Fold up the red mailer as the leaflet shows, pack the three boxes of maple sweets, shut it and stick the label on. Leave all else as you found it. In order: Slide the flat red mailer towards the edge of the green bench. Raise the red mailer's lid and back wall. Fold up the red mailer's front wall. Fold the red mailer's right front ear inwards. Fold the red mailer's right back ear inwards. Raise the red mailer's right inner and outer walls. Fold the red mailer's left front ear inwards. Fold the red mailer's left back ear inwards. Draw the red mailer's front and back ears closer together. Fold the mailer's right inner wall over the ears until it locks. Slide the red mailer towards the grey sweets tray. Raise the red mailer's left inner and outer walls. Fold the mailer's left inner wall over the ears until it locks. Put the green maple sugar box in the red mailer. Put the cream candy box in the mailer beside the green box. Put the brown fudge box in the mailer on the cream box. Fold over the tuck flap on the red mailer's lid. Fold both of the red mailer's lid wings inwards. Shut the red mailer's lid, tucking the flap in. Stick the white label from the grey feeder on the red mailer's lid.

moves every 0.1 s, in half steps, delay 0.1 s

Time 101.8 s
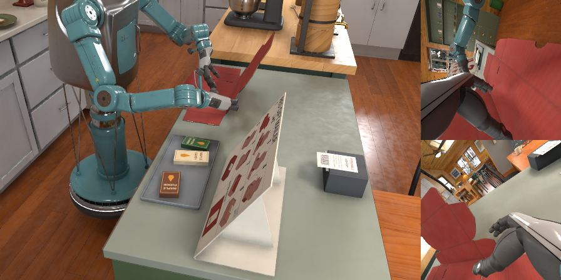C533 R519658574519530594591530472075t515501625i521591626m504591625e419653552 L513666627551585486521503598096t514511623i523399626m504394625e467650720

R437490525456482460500 L560510486513502556500i499497499
R437492525458482460500 L556532487512500549500
R438492528458480460500 L543538490508500536500
R436494533456480460500e438514502 L523526497505500519500
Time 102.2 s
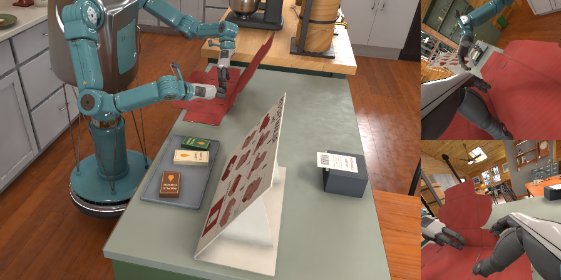C533 R505657579520553582598494480075t515501625i521591626m504591625e405657550 L524669624515599495522502598096t515512623i521395624m504394625e479636703

R437494541456482460500 L508512501
R435500555458484460500
R436506568457486462500
R442514584461488464500
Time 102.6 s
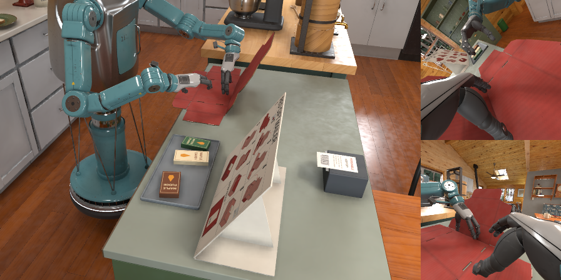C533 R490657590531572562591459502075t515501625i521591626m504591625e387661553 L525672624510599496522501598096t515512623i521395624m504394625e480633698

R450518596466490468500
R455520600469494470500
R455520600469494470500e445524579
R455522600469494471500e443518582
